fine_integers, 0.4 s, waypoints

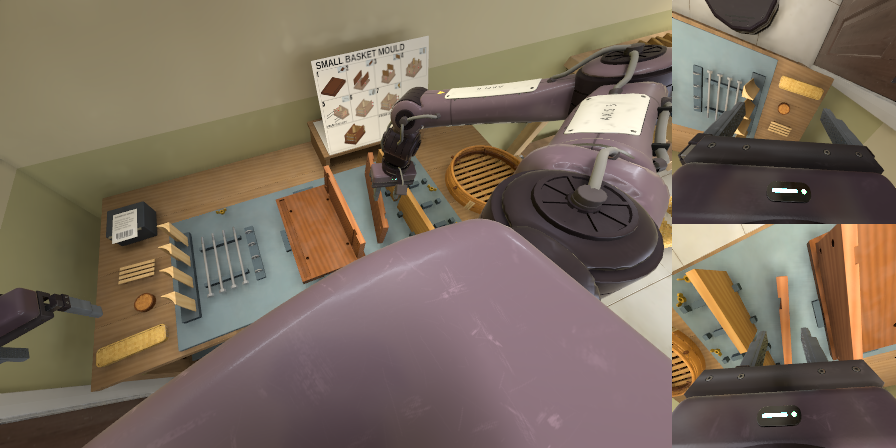R 369 -418 201, 0 0 -100, 50 86 0, 48. L 438 332 334, 0 0 -100, 0 100 0, 110. Base. Head -36 61. Camera 108 -40 824, 38 -28 -88, -59 -80 0
36857,-41818,20051,-8208,-30304,-49,4783,43789,33151,33449,-8,-31401,2,11000,0,0,0,-6359,10714

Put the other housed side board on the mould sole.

42480,-44873,14185,-8363,-30272,-42,4783,43859,33153,33423,-9,-31400,2,11000,1,2,1,-6354,10713
